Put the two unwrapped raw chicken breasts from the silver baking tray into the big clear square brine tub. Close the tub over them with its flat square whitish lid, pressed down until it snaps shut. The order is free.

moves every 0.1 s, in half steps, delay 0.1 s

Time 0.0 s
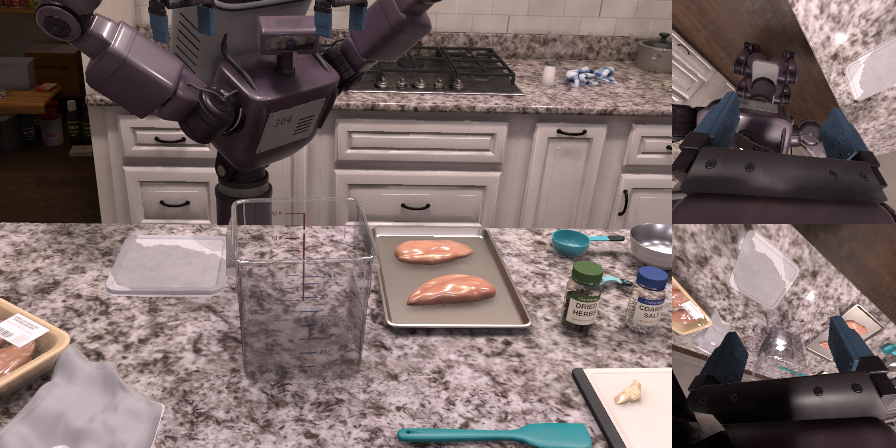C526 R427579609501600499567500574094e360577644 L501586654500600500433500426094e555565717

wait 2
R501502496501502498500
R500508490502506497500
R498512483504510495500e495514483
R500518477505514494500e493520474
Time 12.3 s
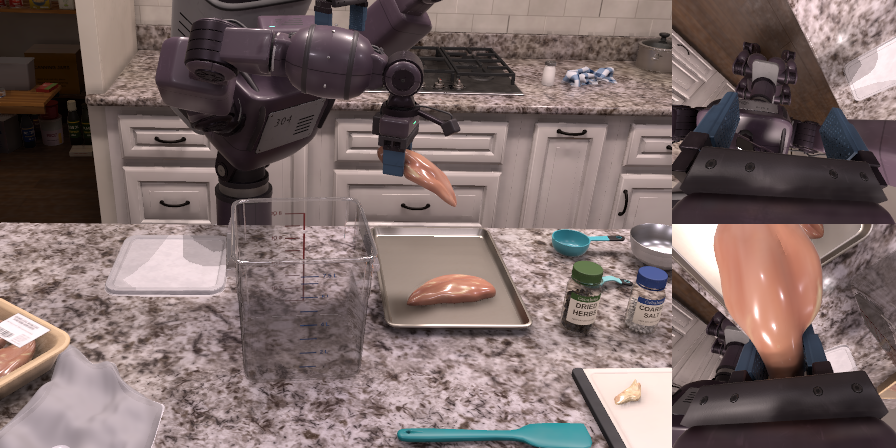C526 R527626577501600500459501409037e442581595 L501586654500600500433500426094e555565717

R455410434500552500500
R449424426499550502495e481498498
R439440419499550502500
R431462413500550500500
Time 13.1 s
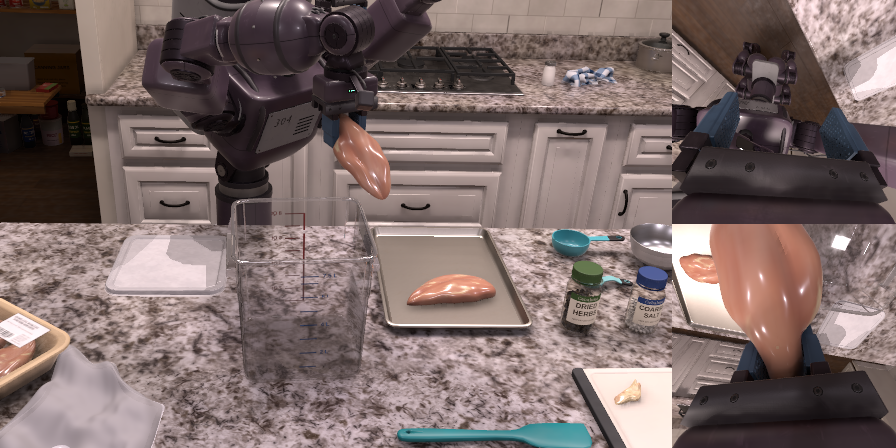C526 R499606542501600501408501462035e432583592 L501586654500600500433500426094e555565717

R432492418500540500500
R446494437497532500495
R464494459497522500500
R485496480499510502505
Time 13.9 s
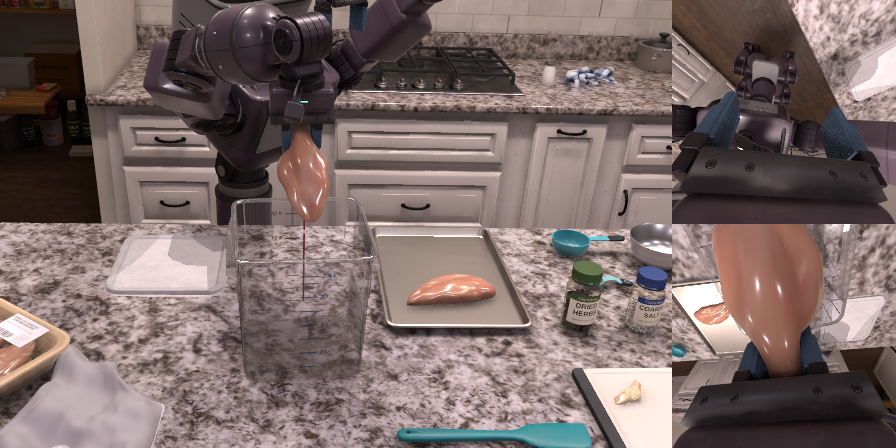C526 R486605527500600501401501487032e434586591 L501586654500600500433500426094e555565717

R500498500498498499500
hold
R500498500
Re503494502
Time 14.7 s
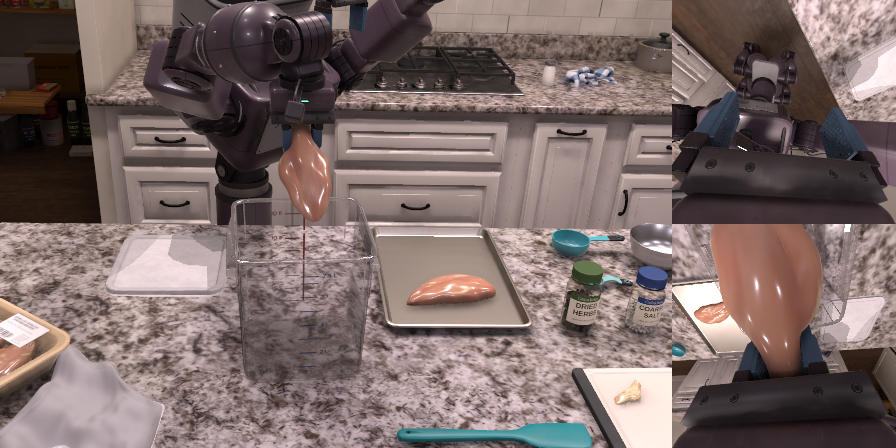C526 R486605527501600500401501486032e434585591 L501586654500600500433500426094e555565716

hold
hold
hold
R500526500
R499554502
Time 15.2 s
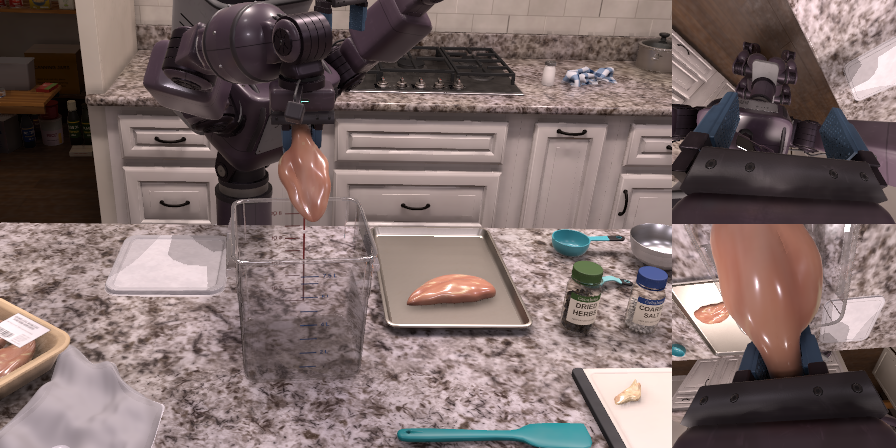C526 R487607527501600500401501486032e433586590 L501586654500600500433500426094e555565716

R498576499499500502500
R500584500
R502588501e469520491
R500588503
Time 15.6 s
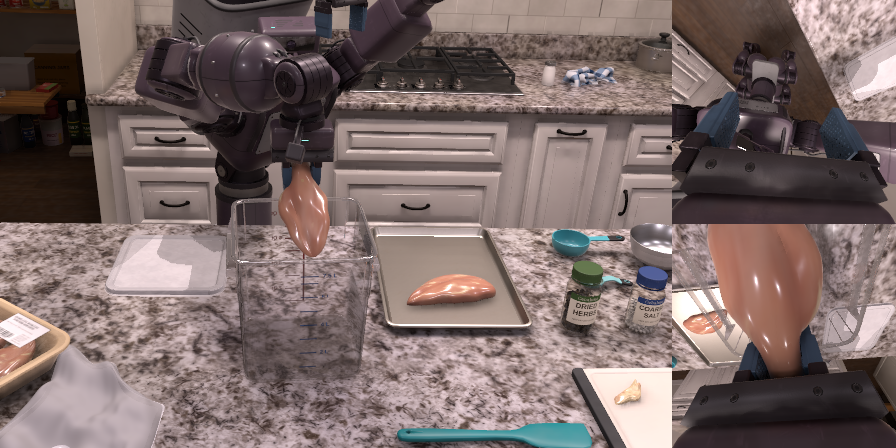C526 R487625527500600500401500487032e426590588 L501586654500600500433500426094e555565716

R499584502e477532487
R500584500e478536485
R501582498
R500576500500500500516
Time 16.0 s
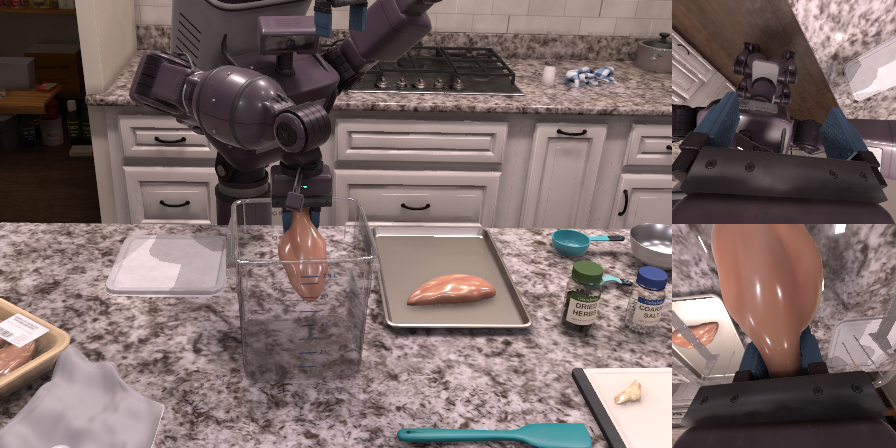C526 R487644526500600500401500487032e422597585 L501586653500600500433500426094e555565716

R498570503
R499568502498500499500
R500558500
R501546498
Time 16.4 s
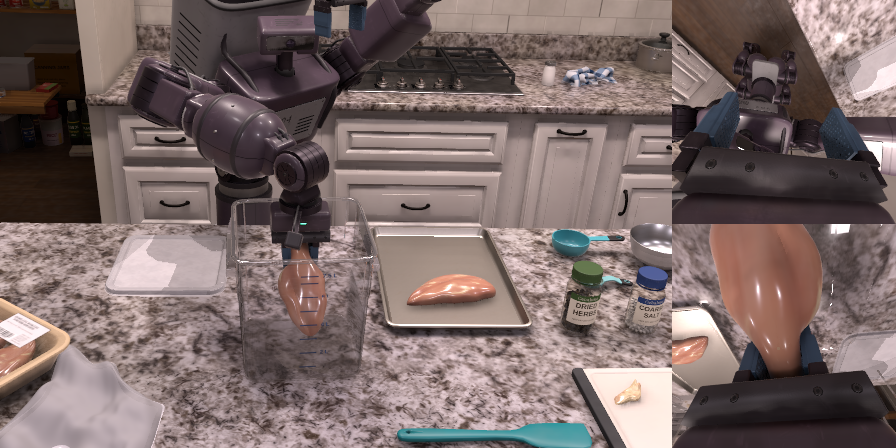C526 R487659527500600500401500487049e421602583 L501586654500600500433500426094e555565717

R500538500
R499532502
R500520500
R500506500500500500540
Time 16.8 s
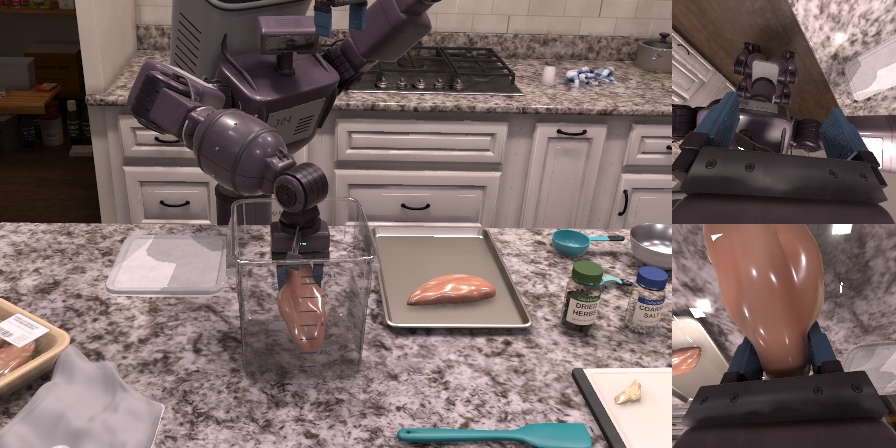C526 R487665527500600499401500487049e421604582 L501586654500600500433500426094e555565717

R500500500500500500540
R500498500500500500530
R500500500
hold
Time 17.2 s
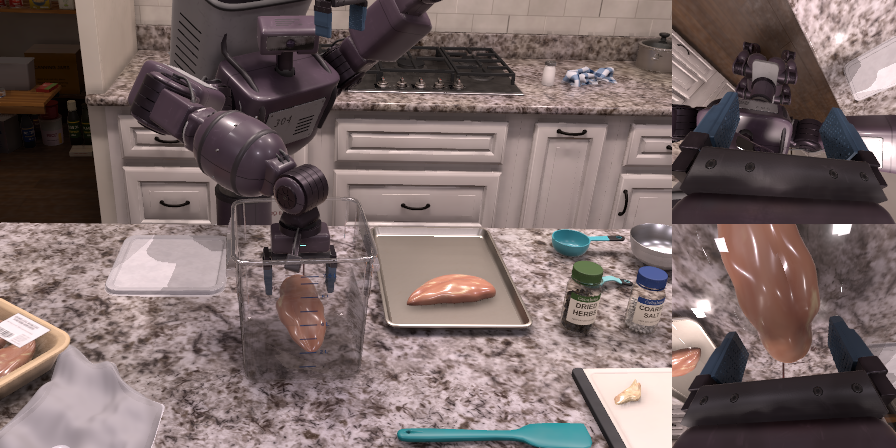C526 R487665527500600500401500487094e421604582 L501586654500600500433500426094e555565717

hold
hold
hold
hold
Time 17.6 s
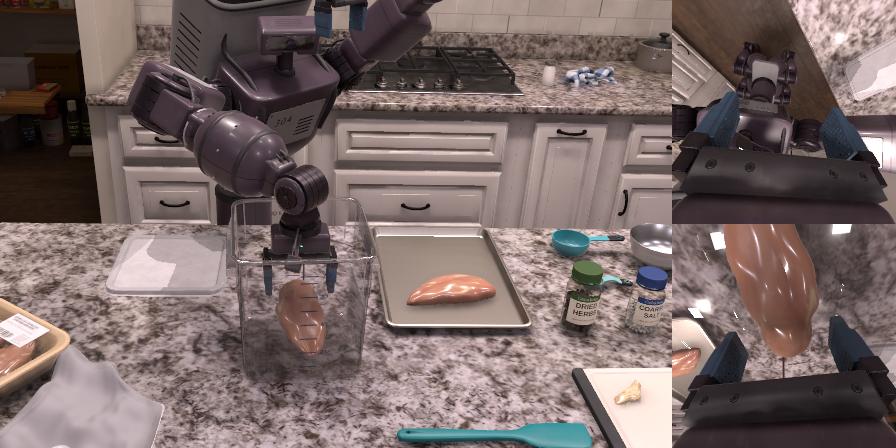C526 R487665527500600500401500487094e421604582 L501586654500600500433500426094e555565717

hold
hold
hold
hold
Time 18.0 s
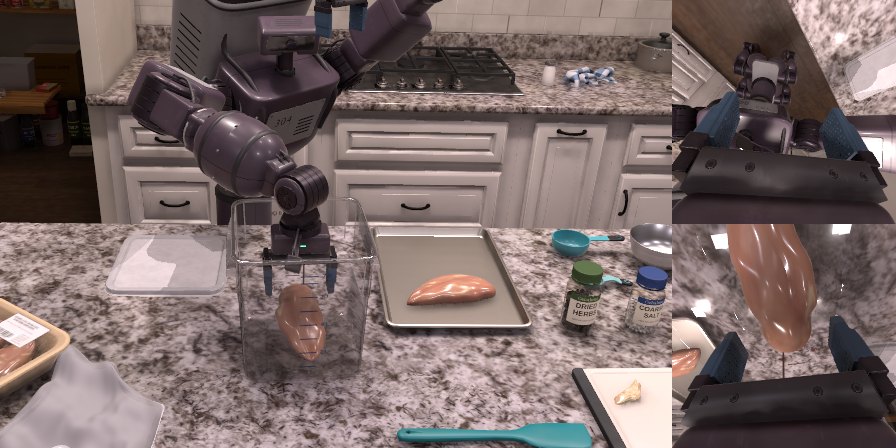C526 R487665527500600500401500487094e421604582 L501586654500600500433500426094e555565717

hold
hold
hold
hold
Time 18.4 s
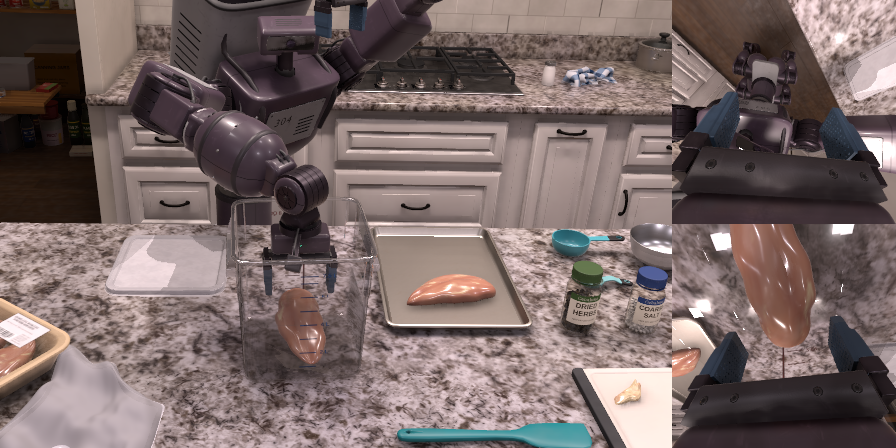C526 R487665527500600500401500487094e421604582 L501586654500600500433500426094e555565717

hold
hold
hold
hold
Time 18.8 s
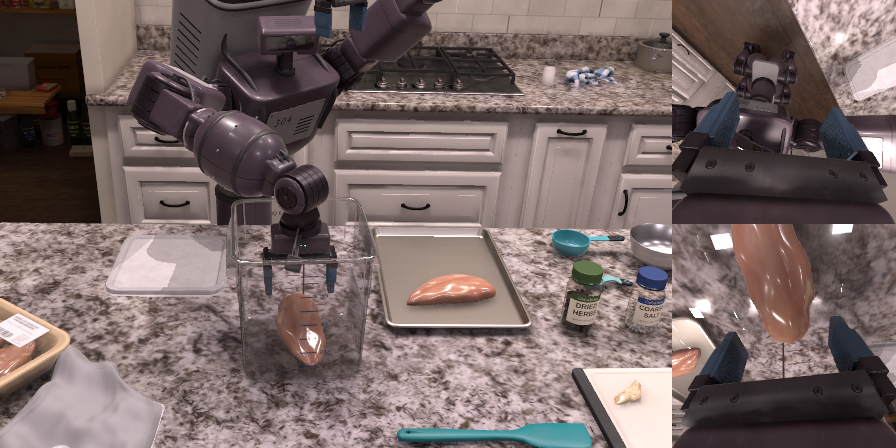C526 R487665527500600500401500487094e421604582 L501586654500600500433500426094e555565717

hold
hold
hold
hold
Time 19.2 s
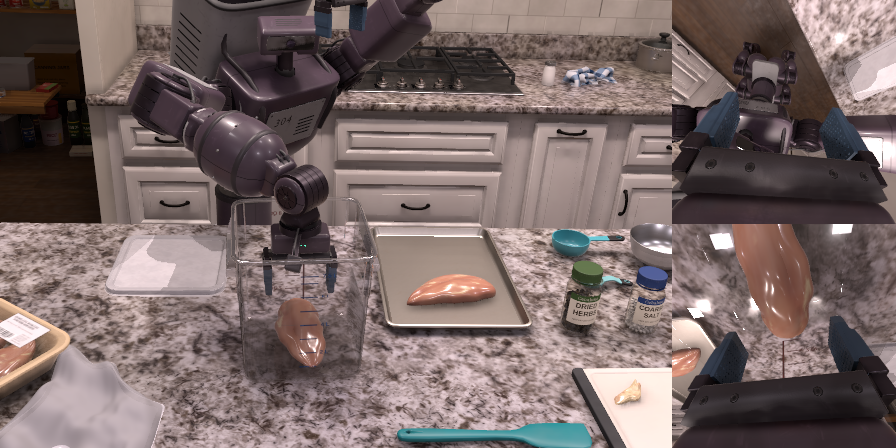C526 R487665527500600500401500487094e421604582 L501586654500600500433500426094e555565717

hold
hold
hold
hold
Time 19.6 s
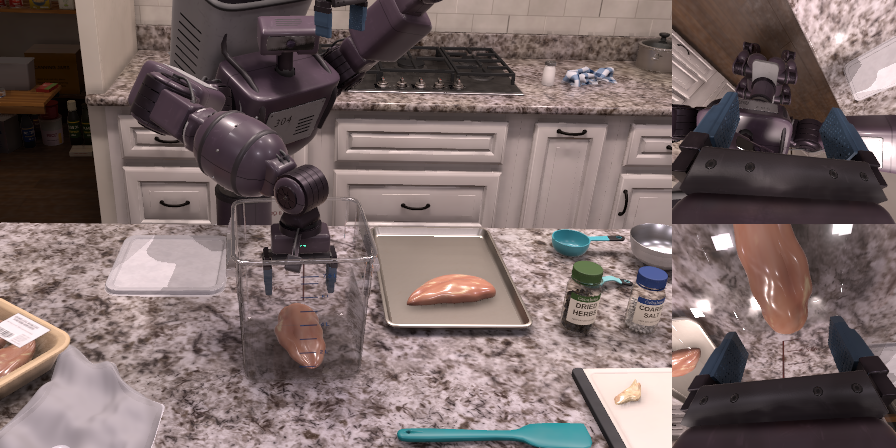C526 R487665527500600500401500487094e421604582 L501586654500600500433500426094e555565717

hold
hold
hold
hold
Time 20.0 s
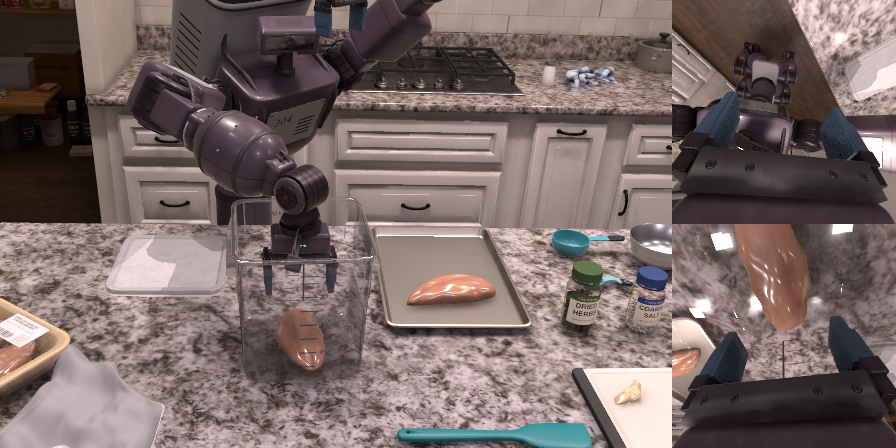C526 R487665527500600500401500487094e421604582 L501586654500600500433500426094e555565717

hold
hold
hold
R500472500
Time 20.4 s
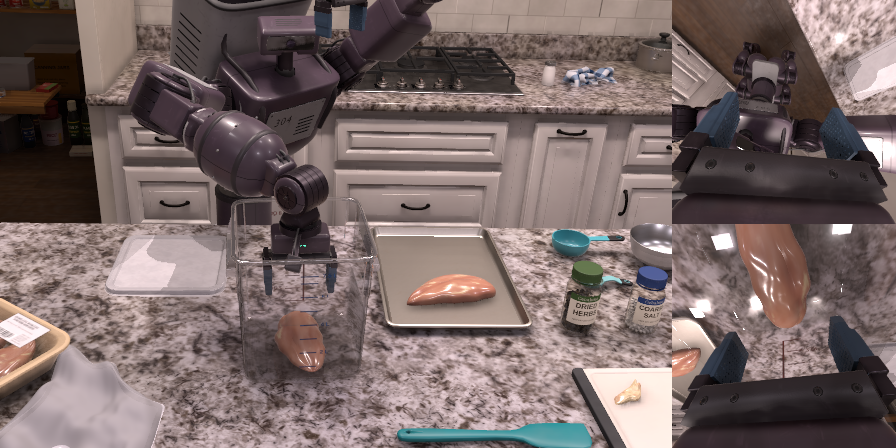C526 R487665527500600500401500487094e421604582 L501586654500600500433500426094e555565717

R500440500e497476510
R500414500e499466514
R500404500
R501400498
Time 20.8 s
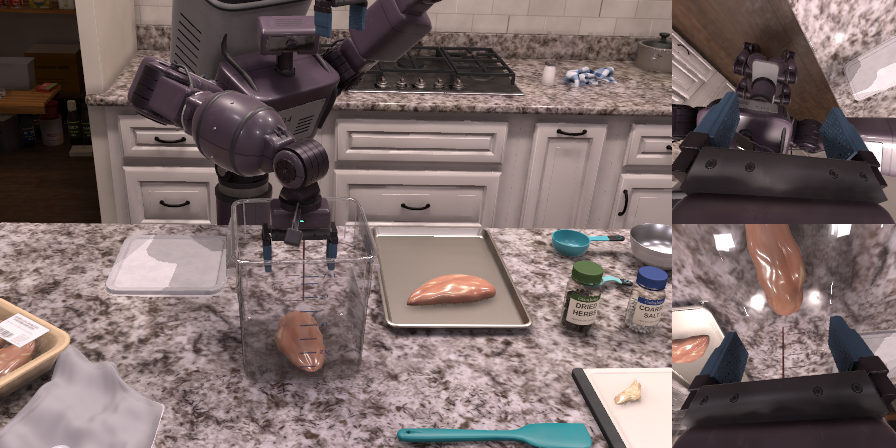C526 R486649527500600499401500487094e421598584 L501586654500600500433500426094e555565717

R503398500
R509396505500504500500
R520398510500512500500
R547418522500530500500
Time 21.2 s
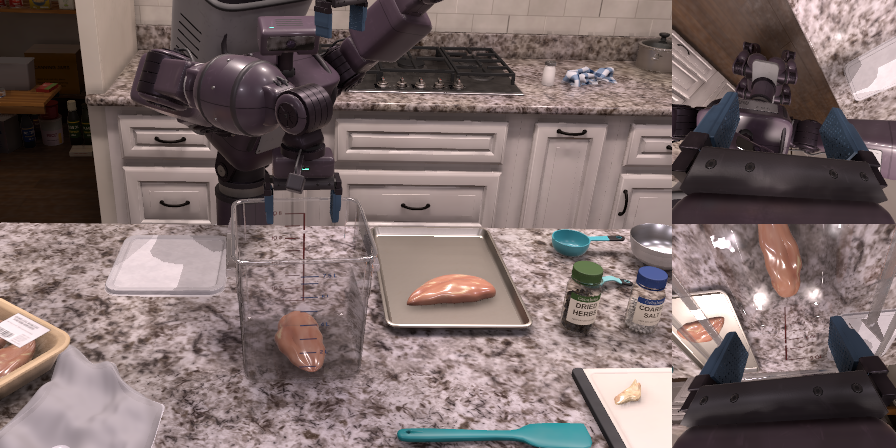C526 R488626528501600500400501491094e426592587 L501586654500600500433500426094e555565717

R572440534500544500500
R586454540499550502500e572470521
R587460541499552502500
R591482546500552500500
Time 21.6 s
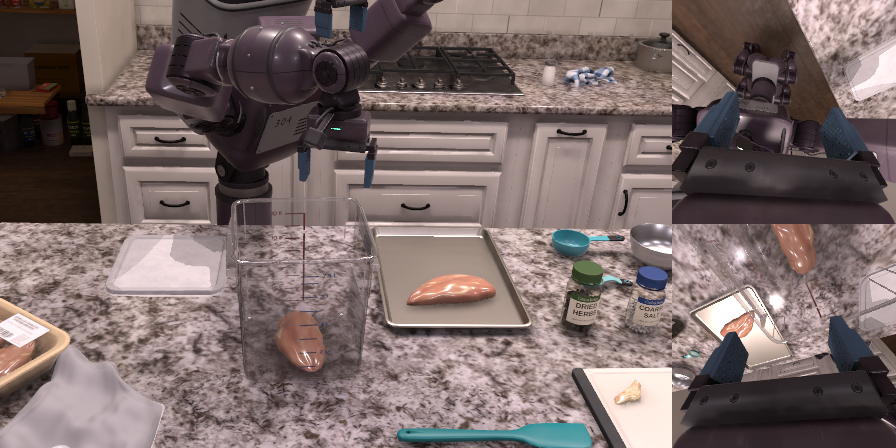C526 R506615536500600499404500526094e440586591 L501586654500600500433500426094e555565717

R592514547500550500500
R592548542500544500500
R587568538498538499500
R580578540498534499500
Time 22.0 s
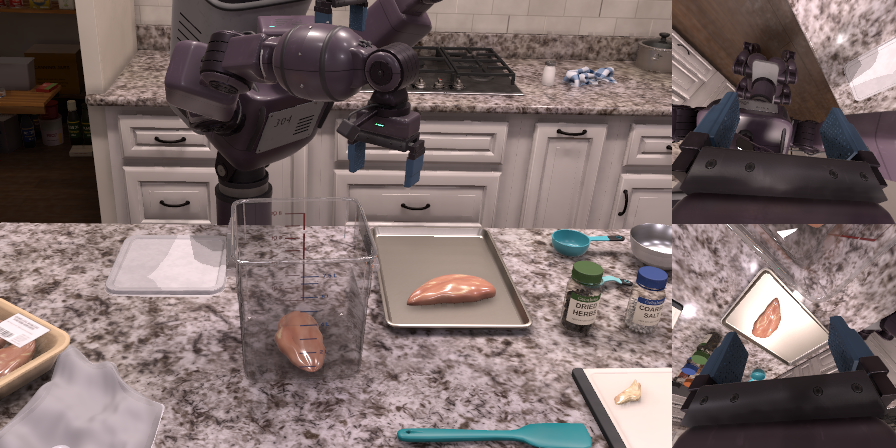C526 R525623545500600499418500557094e454588593 L501586654500600500433500426094e555565716

R576580539500532500500
R577582538501532498500e558526510
R580586538501532498500
R577584538500532500500
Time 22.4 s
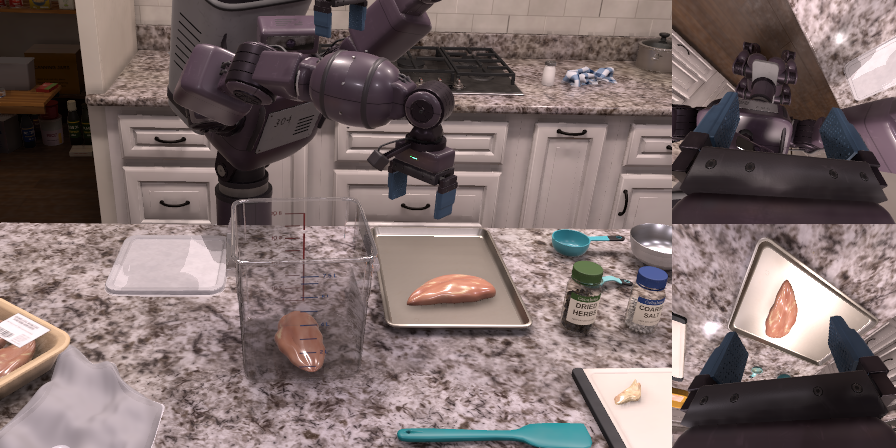C526 R543641554500600500434500575094e466594595 L501586654500600500433500426094e555565716

R577582538498530499500
R577580538498530499500
R577582538500530500500
R574580535500530500500
